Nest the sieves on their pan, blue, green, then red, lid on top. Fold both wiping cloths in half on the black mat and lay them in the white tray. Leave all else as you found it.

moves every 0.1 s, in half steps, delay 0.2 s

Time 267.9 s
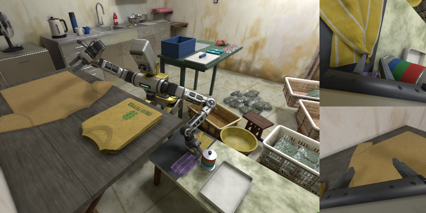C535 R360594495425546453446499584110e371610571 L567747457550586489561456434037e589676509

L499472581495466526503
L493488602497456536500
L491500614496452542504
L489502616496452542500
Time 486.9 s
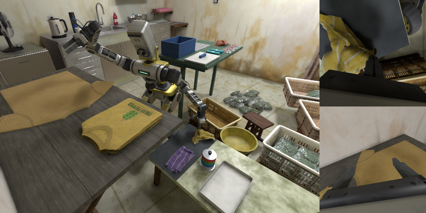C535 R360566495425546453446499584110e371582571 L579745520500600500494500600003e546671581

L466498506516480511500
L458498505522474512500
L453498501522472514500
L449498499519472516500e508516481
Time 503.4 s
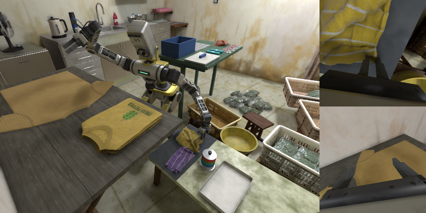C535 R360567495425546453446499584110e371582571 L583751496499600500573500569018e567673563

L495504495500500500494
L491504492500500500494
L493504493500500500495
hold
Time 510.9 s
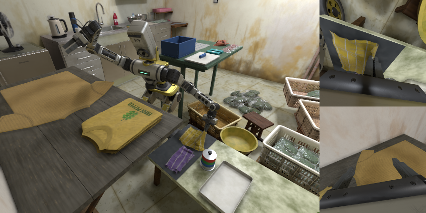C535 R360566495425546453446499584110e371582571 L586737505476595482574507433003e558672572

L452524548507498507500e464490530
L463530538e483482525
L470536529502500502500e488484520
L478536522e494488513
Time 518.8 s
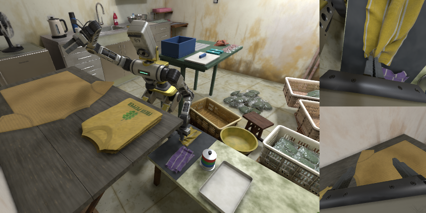C535 R360566495425546453446499584110e371582571 L539746488500600500575500434003e556684557

hold
L500500500
hold
L500500500500500500513
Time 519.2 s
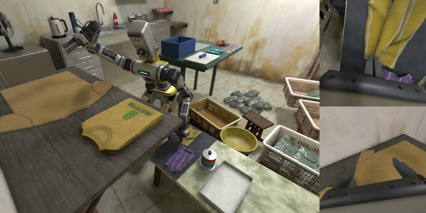C535 R360566495425546453446499584110e371582571 L537750488500600500575500434003e555685557

hold
hold
hold
L493500507500500500516
L478502520
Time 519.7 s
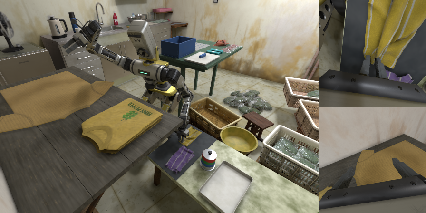C535 R360566495425546453446499584110e371582571 L537750488500600500575500434016e555685557

L468494529500500500504
L466480528e481496525
L482462523
L508444514502502502500
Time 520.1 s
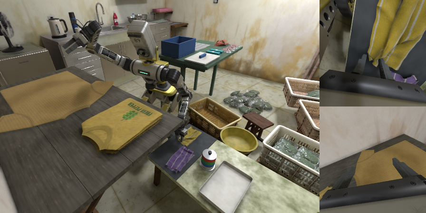C535 R360566495425546453446499584110e371582571 L533750492500600500575500434036e553684560

L541446508503504505491
L572470509507506505500
L591490513509506508483
L597496514509506508500
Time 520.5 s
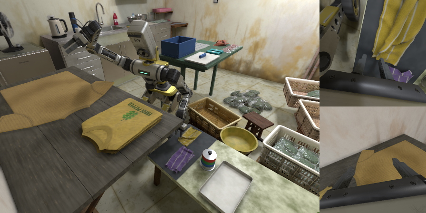C535 R360566495425546453446499584110e371582571 L534740495498600501575502433034e555681564

L597498512507506507492e536466505
L597502512507506507500e518482501
L581510511505506507500e502500498
L551520507503504505500e499506494
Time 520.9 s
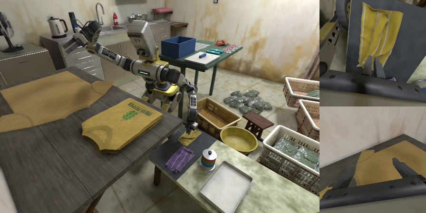C535 R360566495425546453446499584110e371582571 L555738498493599507571510430008e565673565

L526522505504502501500
L510516502
L502508500500502500503
L500504500500500500503
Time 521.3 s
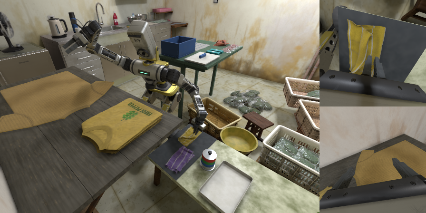C535 R360566495425546453446499584110e371582571 L567741500489599511568515429008e566673564

L500502500500500500497
hold
hold
hold
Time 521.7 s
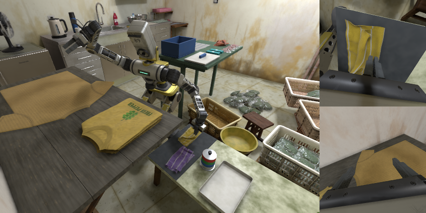C535 R360566495425546453446499584110e371582571 L567743500489599511568516428004e566673564

hold
L508512512
L516526523500500498500
L514532521
L506530511
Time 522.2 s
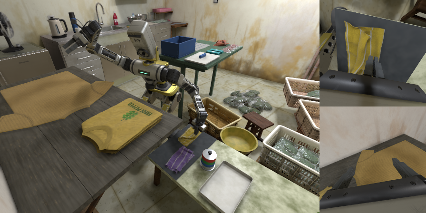C535 R360566495425546453446499584110e371582571 L569744502489599511568516428004e565673564

L493520515
L483508523
L478502529
L476500530
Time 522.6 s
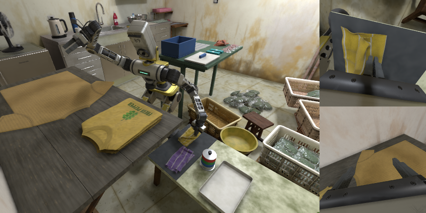C535 R360566494425546453446499584110e371582571 L569750505490599511568515428004e564673566

L476500532e474494532
L476500532e462500532
L476500532e454504530
L476498530e460500529
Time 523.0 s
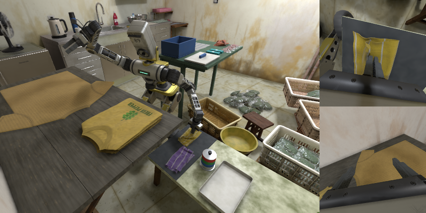C535 R360566495425546453446499584110e371582571 L564750512490599511568515428004e559671572

L476500530
L476496530
L482482523
L489466514
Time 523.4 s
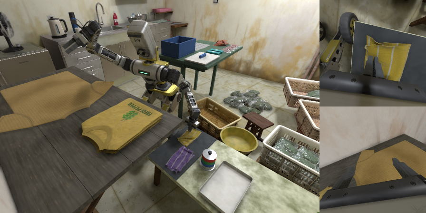C535 R360567495425546453446499584110e371582571 L558749519490599511568515428004e551671579

L497456508
L500456502
L500472500
hold
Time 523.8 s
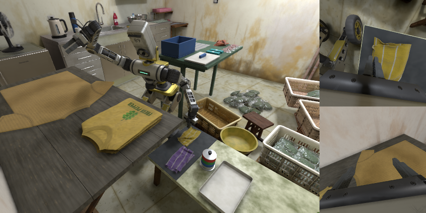C535 R360566495425546453446499584110e371582571 L556743522490599511568515428004e550667583

hold
hold
L494500487497514495506e495512493
L487500471496532491514e488526486
L479498458494548487500e502528476
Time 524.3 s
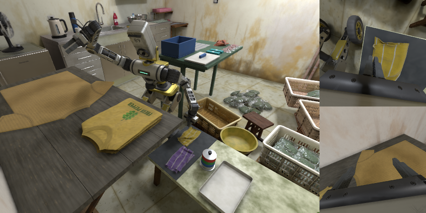C535 R360566495425546453446499584110e371582571 L556739522490599511568515428004e550665584

L479498449493558482508e524518470
L478498445493564480500e537514464
L478496445493566480508e540514461
L478496445493564482500e540512459
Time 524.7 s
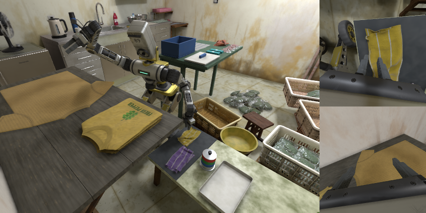C535 R360567495425546453446499584110e371582571 L553739515500600509547508412026e552670580

L478498445493564482508e539510454
L476498443491564482500
L474498442491564482508
L474500442493564480500
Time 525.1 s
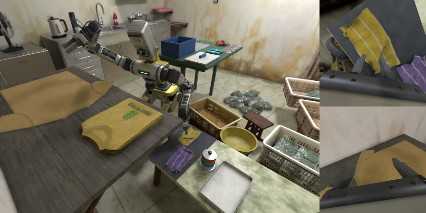C535 R360566495425546453446499584110e371582571 L548739501519598498494499400042e560673570

L474504444493562480505
L480512456495550485500
L487518471496536489500
L493518484499520494500
